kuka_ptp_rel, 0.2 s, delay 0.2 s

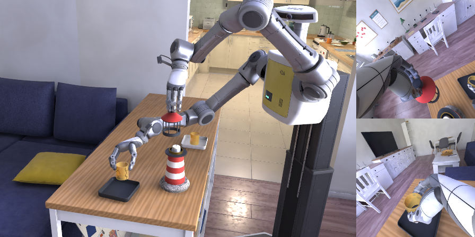R joints 41 13 -18 60 -145 37 -129, 809 0 118, 23 71 -66, 95 -31 -1, 48, tips 13 17 134, 25 80 136, 7 81 135, -12 75 131. L joints 131 31 -119 105 110 -82 149, 620 77 402, 0 0 -100, -35 -94 0, 23, tips 15 -30 134, 25 -70 135, 6 -69 135, -11 -65 131. Torso joints 850. Base. Camera 935 1277 829, -26 -90 -36, -97 26 4

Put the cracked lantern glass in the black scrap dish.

R: PTP_REL {A1 0.81, A2 -0.41, A3 -2.23, A4 -5.15, A5 4.68, A6 -4.31, A7 -3.52}
R: GRIP(33.0)
L: GRIP(8.2)
